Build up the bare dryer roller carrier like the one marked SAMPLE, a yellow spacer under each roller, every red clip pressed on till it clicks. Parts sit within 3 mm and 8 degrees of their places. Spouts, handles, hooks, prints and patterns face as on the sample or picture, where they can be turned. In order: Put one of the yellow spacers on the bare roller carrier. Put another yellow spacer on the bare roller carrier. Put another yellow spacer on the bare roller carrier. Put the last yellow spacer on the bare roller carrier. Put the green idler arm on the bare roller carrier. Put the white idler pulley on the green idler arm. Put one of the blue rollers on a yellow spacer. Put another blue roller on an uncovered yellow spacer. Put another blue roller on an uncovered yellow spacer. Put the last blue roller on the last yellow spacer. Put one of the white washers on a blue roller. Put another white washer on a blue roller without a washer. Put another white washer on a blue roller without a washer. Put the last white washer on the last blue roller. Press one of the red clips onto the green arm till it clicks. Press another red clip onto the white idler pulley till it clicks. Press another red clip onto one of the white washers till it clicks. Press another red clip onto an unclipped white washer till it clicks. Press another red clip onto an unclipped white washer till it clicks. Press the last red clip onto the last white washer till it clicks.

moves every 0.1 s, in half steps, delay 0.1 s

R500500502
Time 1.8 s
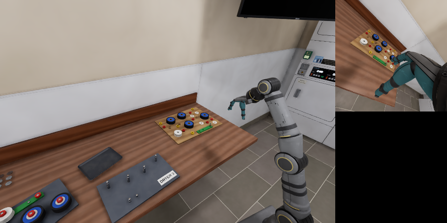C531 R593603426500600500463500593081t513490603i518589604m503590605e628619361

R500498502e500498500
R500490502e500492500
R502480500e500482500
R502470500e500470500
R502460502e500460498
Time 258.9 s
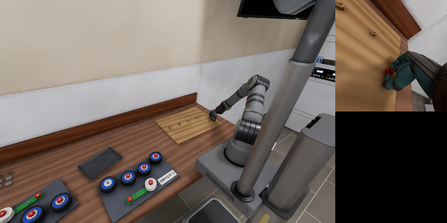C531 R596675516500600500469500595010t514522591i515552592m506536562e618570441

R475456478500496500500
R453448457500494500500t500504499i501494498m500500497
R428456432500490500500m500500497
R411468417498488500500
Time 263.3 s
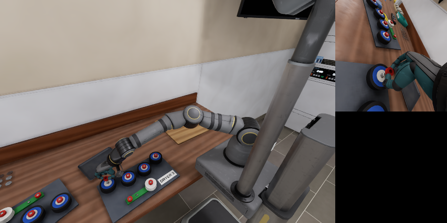C531 R435658365501600500400501503009t515524591i515552592m506537553e530595400

hold
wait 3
R502496502
hold
hold
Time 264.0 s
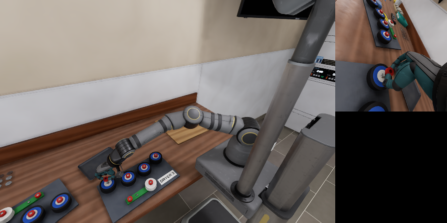C531 R435659365500600500400500503009t515524591i515552592m506537553e530595400

hold
R504500504
R506504506
R506510506
R504516504
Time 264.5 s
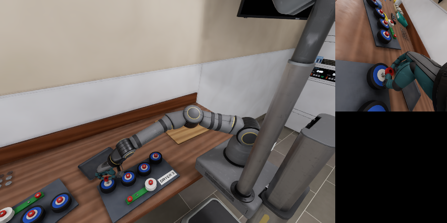C531 R435659365500600500400500503009t515524591i515552592m506537553e530594401

R502518502
R500518500
R500518502
R502516502
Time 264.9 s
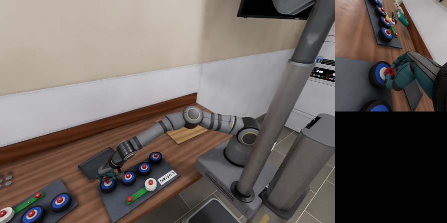C531 R435662365500600500400500503009t515524591i515552592m506537553e530595401

R502512502
hold
hold
hold
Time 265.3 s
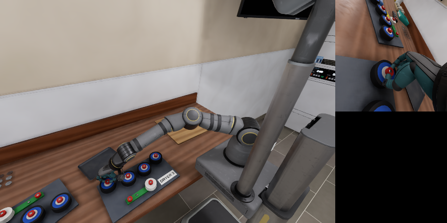C531 R435664365500600500400500503009t515524591i515552592m506537553e530597401

R502500502t499506498i502490495
R502504502t500514493i504483489m500500502
R502508502t502523487i506477482m500500501
R502514502t502525485i506476480
R502518502i506475481m500500499
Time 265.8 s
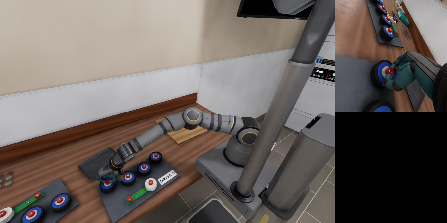C531 R435665365500600500400500503008t514524591i515552592m506537554e530597400

R502522502
R502526502
R502528502t504526484i506475482
hold
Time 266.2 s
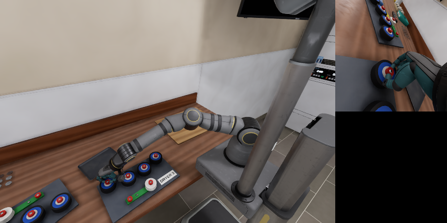C531 R435665365499600500400499503008t514524590i515553591m506537553e530597400

hold
R502518502
R502510502
R502504502
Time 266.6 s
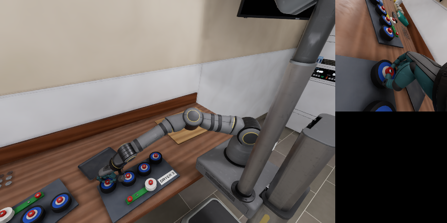C531 R435665365499600500400499503008t515524590i515553591m506537553e530597400

R502498502
R502496502
hold
R502496502
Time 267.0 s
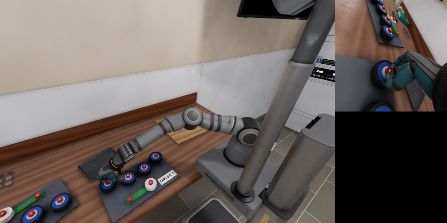C531 R435665365500600500400500503008t515524591i515552592m506537553e530597400

hold
hold
R502498502t501515493i503486492
Rt499500500i500499500
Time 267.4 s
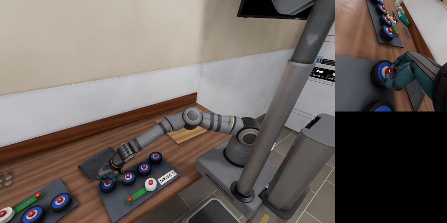C531 R435665365500600500400500503008t515524591i515552592m506537553e530597400

Rt500499500i500501500
R502496502t500498500i500502500
R500484502t500498499i500502499
R502466502t500497499i500503499
R506440502t499492499i499509499m500499503e507474512
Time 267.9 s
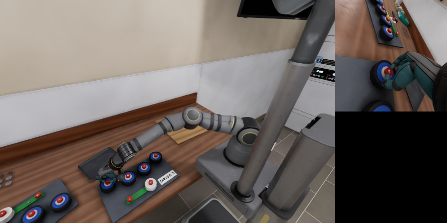C531 R435663365500600500400500503012t515522591i515554592m506537553e530596400

R516422503t497488501i499513500m500500505e513460523
R533408508t498485504i498516503m499500506
R551408511t499485510i499517510m499500505
R561418512t500485512i499517513m500500504
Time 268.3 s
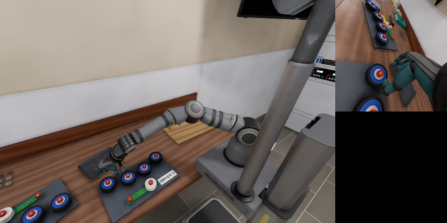C531 R438651366500600500400500503032t513508594i513569594m505537558e532590404

R563430510t501485508i500514508m500500503
R553446509i501509501
R543458507t500494500
R526474506t499497500
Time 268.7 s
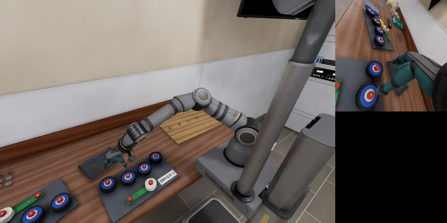C531 R448639367500600500400500503057t514492604i513585605m505537562e539577411

hold
hold
hold
hold
